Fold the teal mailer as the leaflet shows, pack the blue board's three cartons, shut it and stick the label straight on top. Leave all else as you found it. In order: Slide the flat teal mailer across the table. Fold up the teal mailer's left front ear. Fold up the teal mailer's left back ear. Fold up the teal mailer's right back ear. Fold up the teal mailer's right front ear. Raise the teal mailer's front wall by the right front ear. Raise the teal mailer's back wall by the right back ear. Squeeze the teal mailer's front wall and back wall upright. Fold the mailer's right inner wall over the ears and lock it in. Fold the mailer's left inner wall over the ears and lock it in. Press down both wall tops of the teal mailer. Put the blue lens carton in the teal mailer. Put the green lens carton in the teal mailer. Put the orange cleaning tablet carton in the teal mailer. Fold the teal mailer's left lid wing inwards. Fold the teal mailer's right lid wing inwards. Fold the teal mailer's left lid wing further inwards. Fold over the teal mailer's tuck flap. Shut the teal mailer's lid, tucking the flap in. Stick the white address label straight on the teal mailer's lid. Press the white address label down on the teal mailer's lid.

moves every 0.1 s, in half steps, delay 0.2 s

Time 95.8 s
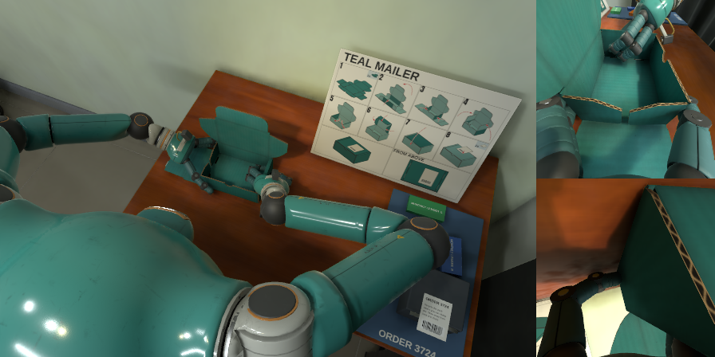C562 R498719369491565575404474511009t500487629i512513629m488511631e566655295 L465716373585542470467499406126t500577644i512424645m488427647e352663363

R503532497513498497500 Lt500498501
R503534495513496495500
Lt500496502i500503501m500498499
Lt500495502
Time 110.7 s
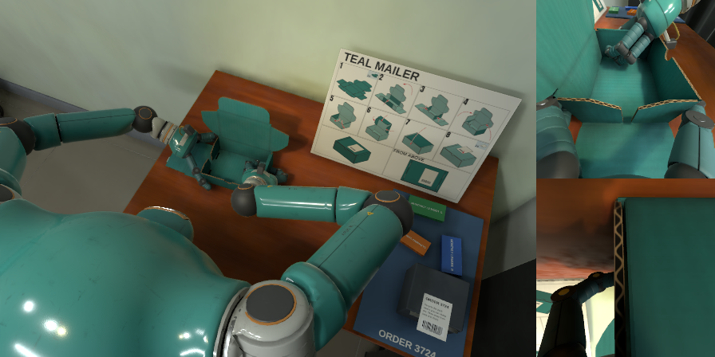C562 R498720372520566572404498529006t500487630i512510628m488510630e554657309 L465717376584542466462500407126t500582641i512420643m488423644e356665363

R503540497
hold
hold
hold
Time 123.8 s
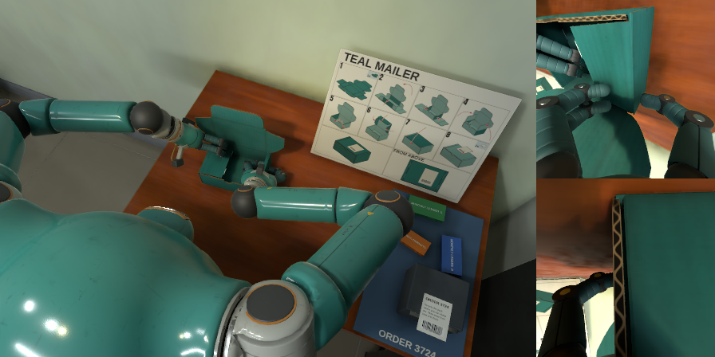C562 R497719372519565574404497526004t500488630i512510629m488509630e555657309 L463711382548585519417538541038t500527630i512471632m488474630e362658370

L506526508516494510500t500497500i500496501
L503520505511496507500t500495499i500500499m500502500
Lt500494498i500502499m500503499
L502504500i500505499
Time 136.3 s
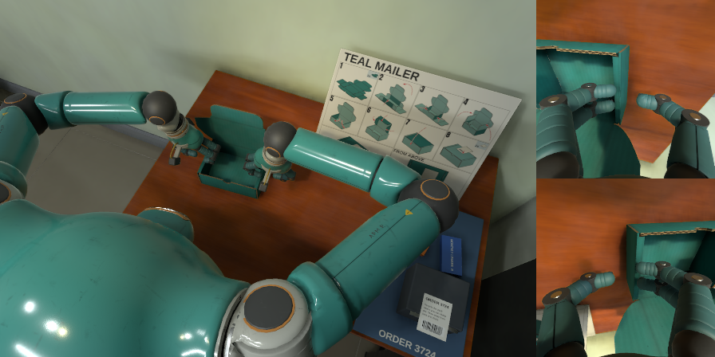C562 R498707361487597519405482527027t500478630i512521633m488522631e565638306 L454709377522597507407519533026t500522629i512481631m488479631e367656373

R498530501i500512506
R500536500i500513506 Li500488509
R500538498 Li500488508
R502540499i500514509
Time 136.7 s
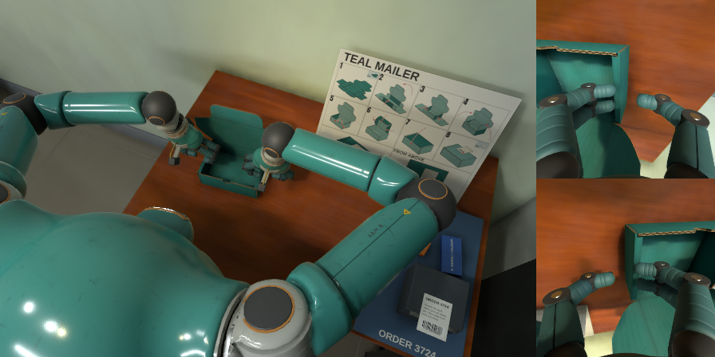C562 R497708361486597520405481527025t500478630i512519630m488521631e564638306 L454709377522597507407519533026t500522629i512480631m488479631e367656372

R502538499i500515511
Ri500516512
R505536497i500517512
Ri500518513
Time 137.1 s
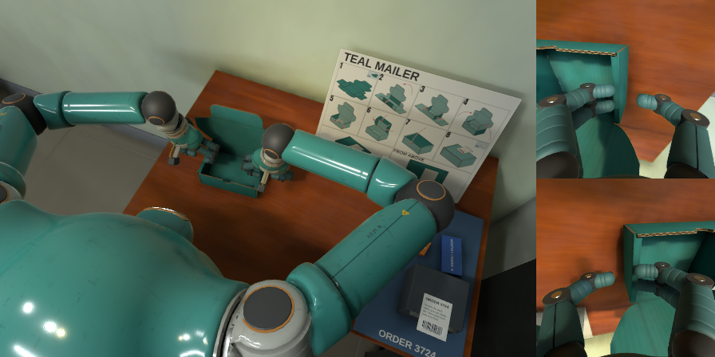C562 R496709362486597520406480526025t500478630i512519626m488521630e564639306 L454709377522597507407519533027t500522629i512479631m488479631e367656372

Ri500518513m500501502 Li500488508
R503534497495502487500i500518513
R503534497493502478500
R502532499490502473500 Li500488508
R502532499490502471500
R502532499490500471500m500501503
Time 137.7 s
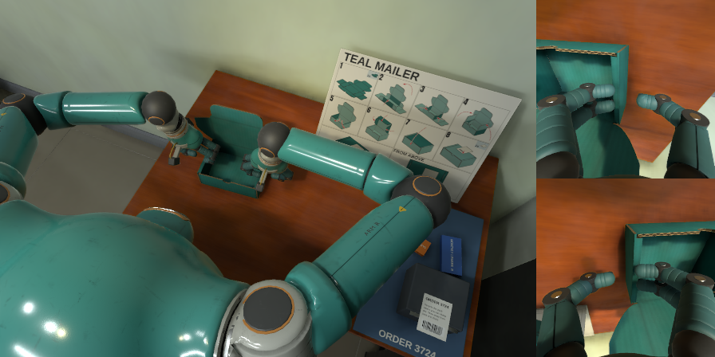C562 R497709361493598518404489527025t500478630i512519627m488521630e561638311 L454709377522597507407519533027t500522629i512479631m488479631e367656372

R505532497491500475500i500519513
R507532497494502482500i500520513
hold
Ri500521513m500503504
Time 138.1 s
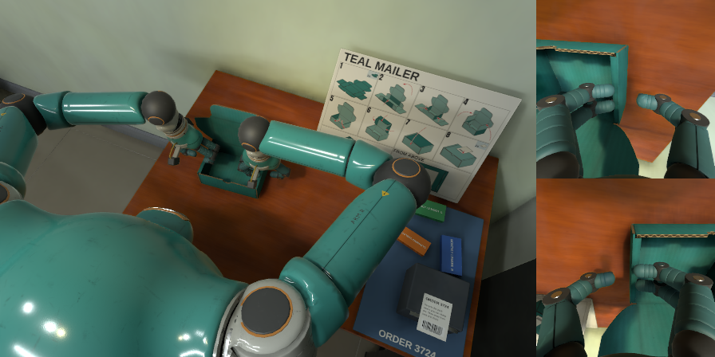C562 R496709362509599513404505527024t500478630i512517627m488520629e555637317 L453709377522597507407519533027t500522629i512478631m488479631e367656372

hold
R507530496 L500520502
R507510496500502500500i500522513m500504504 L500502500
R510490492501504504500 L496484501
R517474490505504513500 L484466507i500493504
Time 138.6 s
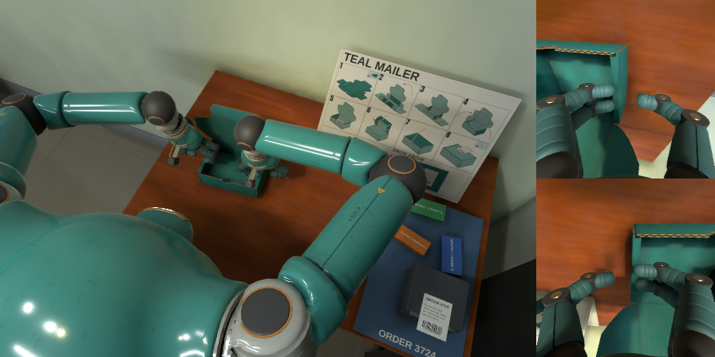C562 R497708361510599513404506528025t500478630i512518628m488521631e555636317 L453709377522597507407519533027t500522629i512478631m488479631e367656373

R528468486508502520500m500499498e552474442 L469454511i500507495
R537470484510498527500i500499498m500498497 L462462512i500510493
R538478486510496527500i500487494 L465476510
R525492491i500485493 L478492507i500504497
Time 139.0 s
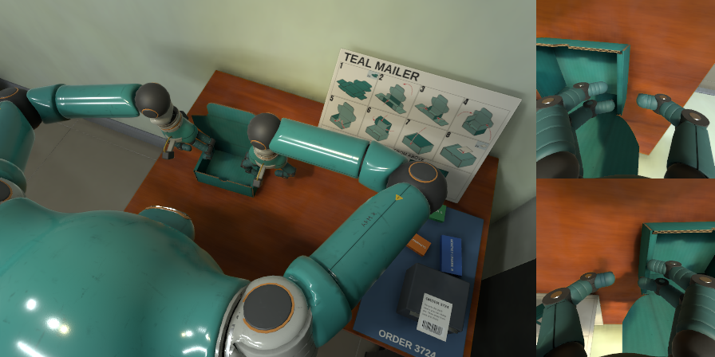C562 R501702359498599517405493529036t500478630i512538640m488523633e566632306 L449702379521597508407517532030t500522629i512473635m488479631e362650373

R509500498501498506500i500488494
R500504500500500502500
R500504500
hold
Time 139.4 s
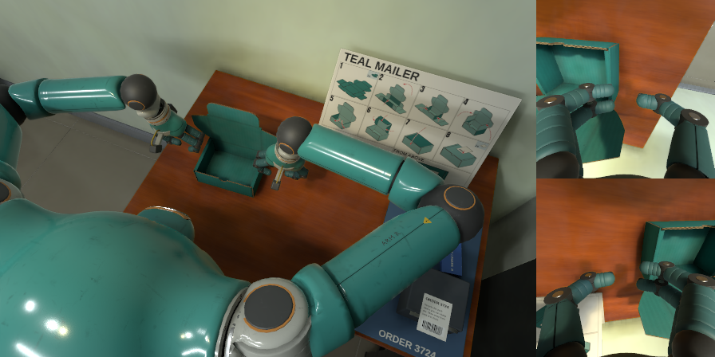C562 R505699358487597520405482527027t500478630i512523632m488521631e570631299 L445699380521598508407517532027t500522629i512478631m488479631e359648372

hold
hold
hold
R500506500 L500506498
hold
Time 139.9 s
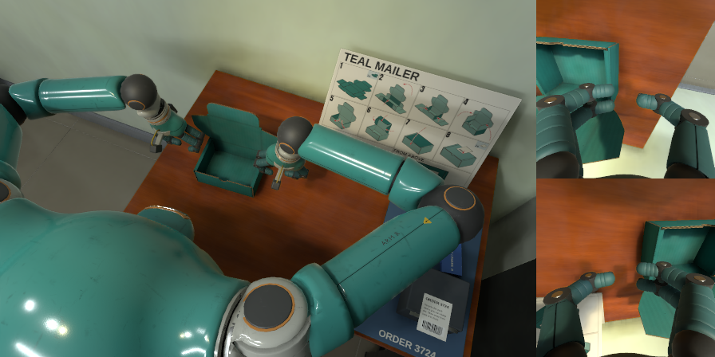C562 R505699358488597520405482527026t500478630i512521631m488521631e570631299 L445699380521598508407517532027t500522629i512478631m488479631e359648372

hold
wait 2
Rt500494506i500506506m500506506
Rt500478515i500522515m500522515
Rt500461516i500541516m500541516
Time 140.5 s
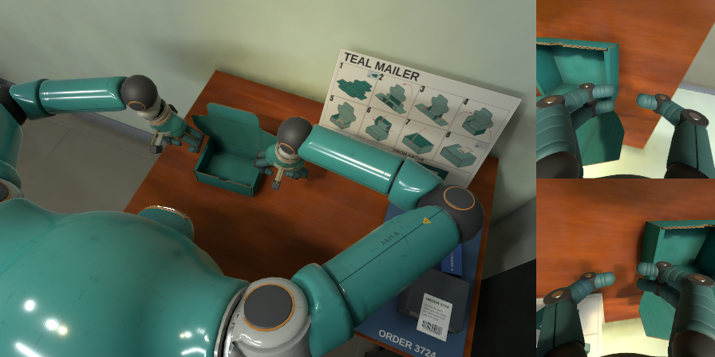C562 R505700358488597520405482527028t500477631i512522632m488522632e570631299 L445700380521598508407517532027t500522629i512478631m488479631e359649372

Rt500459510i500545509m500545509
Rt500470503
Rt500482498i500516498m500516498
hold
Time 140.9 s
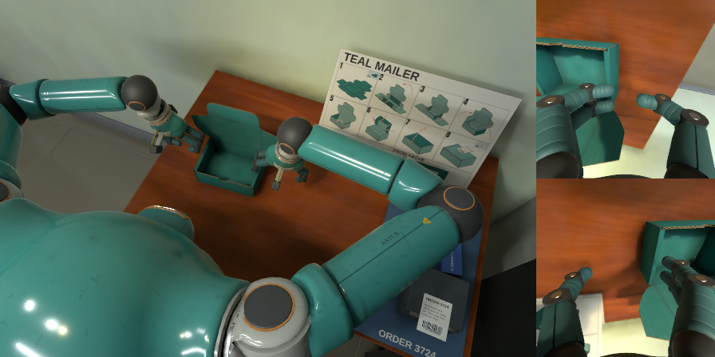C562 R505700358488597520405482527118t500433647i512568648m488568648e570632299 L445700380521598508407517532027t500522629i512478631m488479631e359649372

Rm500502500
R505502497t500504499i500496500m500495500 L498502500498498500500
R533500483499500498500t500512500i500488500m500487500 L494500499490488498500
R563498465497498497500t500512500i500488500 L488498497482476496500
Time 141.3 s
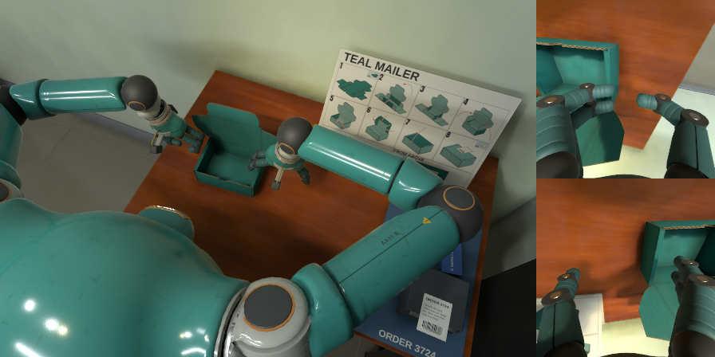C562 R505700358488597520405482527126t500427646i512573647m488573647e570632299 L445700380521598507407517532027t500522629i512478631m488479631e359649372

R583496453497498497500t500510500i500489500m500489500 L484496496479470495500
R589496451497498497500t500507500i500489500m500489500 L484498496479470495500
R589496453497498497500t500505500i500489500m500488500 L484498496479470495500e474494490
R591498451497498497500t500505500i500489500m500489500 L484498496477468493500
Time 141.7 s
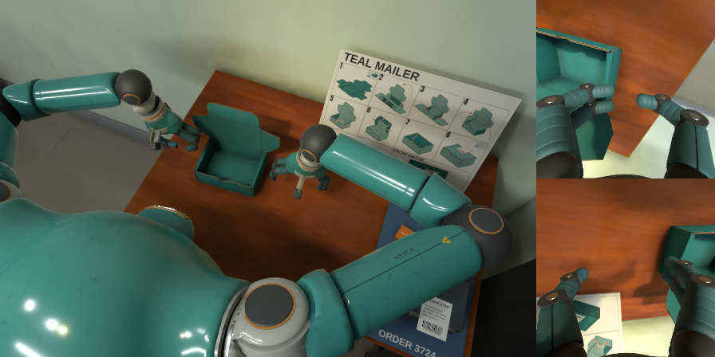C562 R522699350490598518405485527100t500440646i512558647m488557647e577627285 L442699379524597498403524510027t500522629i512478631m488479631e355649370

R591496451497498497500t500506500i500489500m500488500 L484498496477468493500
R592496449497498495500t500507500i500489500m500488500 L485498494477470495500
R589496451497498495500t500508500i500490500m500495500 L484498496479470495500
R591498451497498495500t500509500i500496500m500495500 L484498496479470495500
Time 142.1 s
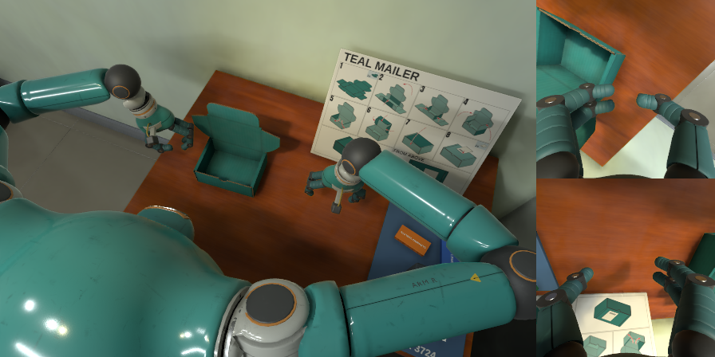C562 R542698340492598516404488525080t500447646i512544647m488543647e581619267 L439698377531594488406529484027t500522629i512478631m488479631e349648367

R591498453497498497500t500509500i500497500 L484498496477470495500
R591496451497498497500t500509500 L484496496477470495500
R591496451497498495500t500504499i500493499m500494499 L484498496479470495500
R589496451497498495500i500499500m500499500 L484498496479470495500
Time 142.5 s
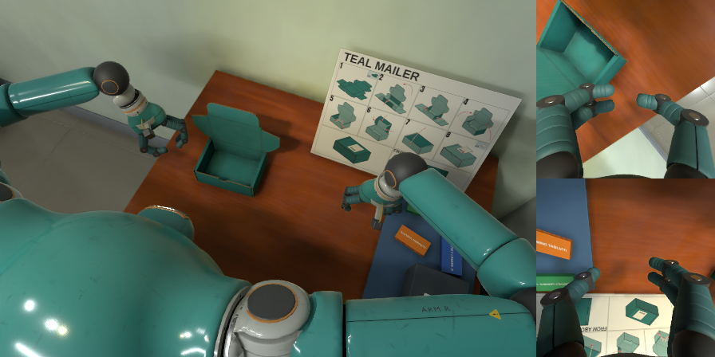C562 R562698329494599514403491524064t500458646i512539647m488539647e580612253 L436698376538590481414528458027t500522629i512478631m488479631e343648364

R591496451495500495500t500507499i500495499m500495499 L484498496477468495500
R591496451t500502500i500502500m500502500 L484498496477470495500
R591496451497498497500 L485498494479470493500
R591496451497496495500 L485498494479470493500
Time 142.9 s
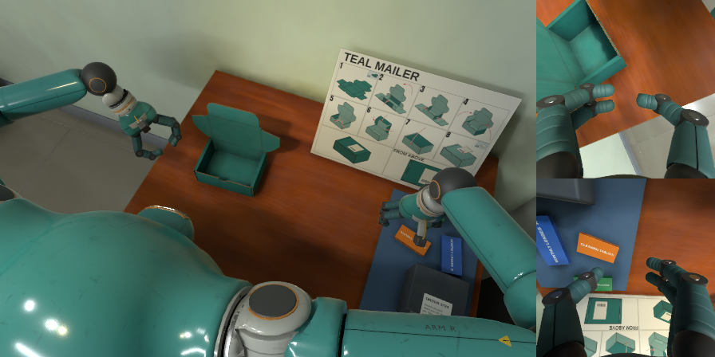C562 R581697319497599512403494524055t500463645i512535646m488535646e578607245 L433697375547585476427522435027t500522629i512478631m488479631e337648359

R589496453497498495500 L485498494479470495500
R589496451497498495500t500499500 L484498496477470495500
R584496456497498495500 L484498496479470495500
R573496461497498497500 L484498496479470495500
